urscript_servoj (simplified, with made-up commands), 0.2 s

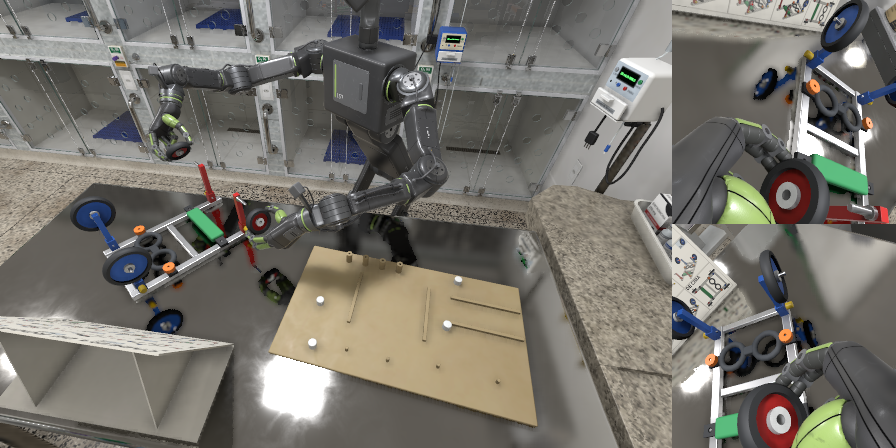R joints 76 30 -50 64 78 -68 70, 678 -125 204, 0 84 -55, 87 -27 -41, 63, tips 16 6 125, 24 85 126, 6 84 125, -10 43 56, -22 42 51. L joints 61 45 -53 68 108 -52 53, 639 205 118, 0 -96 -29, -87 -14 48, 63, tips 15 -8 124, 24 -86 125, 6 -85 125, -10 -43 56, -22 -42 51. Torso joints 438. Base. Camera 953 799 725, -51 -52 -69, -72 70 1
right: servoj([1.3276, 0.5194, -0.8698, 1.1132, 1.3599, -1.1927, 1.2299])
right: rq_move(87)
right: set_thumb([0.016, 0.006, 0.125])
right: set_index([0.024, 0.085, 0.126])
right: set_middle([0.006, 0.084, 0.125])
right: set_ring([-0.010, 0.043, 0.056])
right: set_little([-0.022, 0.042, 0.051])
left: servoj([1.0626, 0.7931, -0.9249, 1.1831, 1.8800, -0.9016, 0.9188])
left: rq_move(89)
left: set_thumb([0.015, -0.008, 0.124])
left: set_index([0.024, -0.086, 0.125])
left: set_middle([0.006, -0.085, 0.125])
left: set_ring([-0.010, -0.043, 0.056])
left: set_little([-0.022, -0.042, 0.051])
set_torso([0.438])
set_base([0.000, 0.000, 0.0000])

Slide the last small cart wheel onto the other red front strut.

right: servoj([1.1279, 0.6167, -0.7164, 1.1856, 1.5475, -1.0912, 1.1483])
right: rq_move(127)
right: set_thumb([0.017, 0.025, 0.124])
right: set_index([0.023, 0.077, 0.125])
right: set_middle([0.006, 0.073, 0.123])
right: set_ring([-0.010, 0.044, 0.055])
right: set_little([-0.021, 0.042, 0.051])
left: servoj([1.0142, 0.7635, -0.8617, 1.1619, 1.9692, -0.8905, 0.8852])
left: rq_move(129)
left: set_thumb([0.017, -0.031, 0.122])
left: set_index([0.023, -0.074, 0.124])
left: set_middle([0.006, -0.074, 0.123])
